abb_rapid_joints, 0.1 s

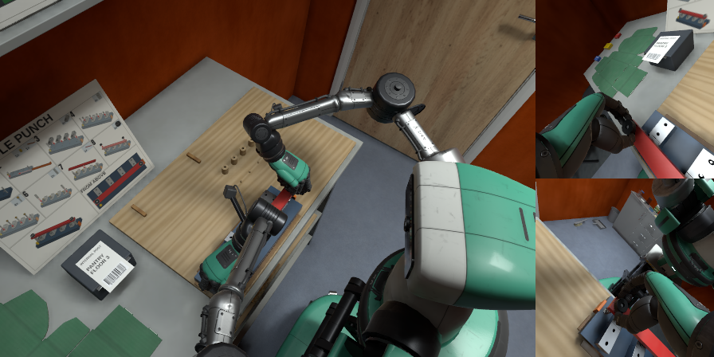R joints 116 33 -105 90 130 -111 -134, 424 -141 965, 0 0 -100, -97 -23 0, 25, tips 15 26 124, 24 67 125, 6 66 125, -10 40 66, -22 39 60. L joints 135 35 -118 122 92 -103 147, 426 167 965, -1 1 -100, -33 -94 -1, 23, tips 15 -26 125, 24 -64 127, 6 -65 126, -10 -40 66, -21 -39 59. Torso joints 206. Base. Camera 228 393 1813, 25 -50 -83, -83 -55 8
T_ROB_R: MoveAbsJ [116.2,32.5,-105.2,90.3,129.5,-111.2,-134.3], vmax, fine, tool0;
T_ROB_R: g_MoveTo 25.4;
T_ROB_R: Set_thumb [14.9,26.1,124.0];
T_ROB_R: Set_index [23.8,66.6,125.2];
T_ROB_R: Set_middle [6.0,66.5,125.0];
T_ROB_R: Set_ring [-9.7,40.3,65.8];
T_ROB_R: Set_little [-21.6,39.1,59.6];
T_ROB_L: MoveAbsJ [135.2,35.2,-118.3,121.8,92.0,-102.9,147.1], vmax, fine, tool0;
T_ROB_L: g_MoveTo 23.1;
T_ROB_L: Set_thumb [14.9,-26.4,125.0];
T_ROB_L: Set_index [23.8,-64.4,126.7];
T_ROB_L: Set_middle [6.5,-64.5,126.0];
T_ROB_L: Set_ring [-10.0,-39.8,65.6];
T_ROB_L: Set_little [-21.1,-39.1,59.5];
Set_torso [206.1];
Set_base [0.0,0.0,0.0];

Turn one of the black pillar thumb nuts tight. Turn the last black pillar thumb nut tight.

T_ROB_R: MoveAbsJ [117.3,33.0,-107.0,90.2,131.4,-109.2,-132.4], vmax, fine, tool0;
T_ROB_R: g_MoveTo 19.2;
T_ROB_R: Set_thumb [14.9,29.1,124.0];
T_ROB_R: Set_index [23.8,62.6,125.2];
T_ROB_R: Set_middle [6.0,62.5,125.0];
T_ROB_R: Set_little [-21.4,39.1,58.9];
T_ROB_L: MoveAbsJ [135.9,35.7,-119.0,123.1,90.4,-101.4,144.6], vmax, fine, tool0;
T_ROB_L: g_MoveTo 8.1;
T_ROB_L: Set_thumb [14.9,-30.4,124.0];
T_ROB_L: Set_index [23.8,-59.4,125.7];
T_ROB_L: Set_middle [6.5,-62.5,125.0];
T_ROB_L: Set_ring [-10.0,-39.9,65.6];
T_ROB_L: Set_little [-20.9,-39.0,59.5];
Set_torso [206.9];
Set_base [0.1,0.1,0.0];
